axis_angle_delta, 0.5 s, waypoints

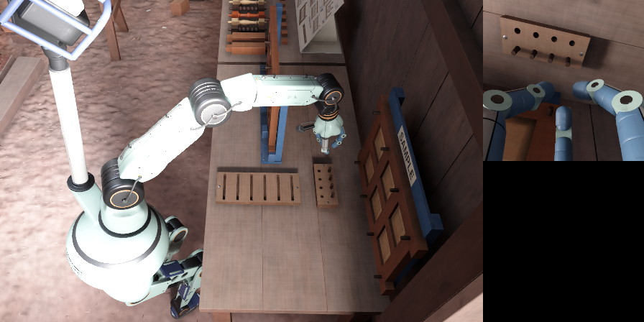R 576 -266 180, 10 -13 -99, 85 53 2, 23, tips 0 -20 147, 17 9 147, -16 10 146. Base. Camera -199 -757 1289, 37 46 -81, 77 -63 0

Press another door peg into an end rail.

position: 2.9 -1.4 -10.2; rotation: 0.73 -0.21 -0.65 16.4; gripper: 2.3; index: 0.1 0.1 0.0; middle: 0.0 0.0 -0.1
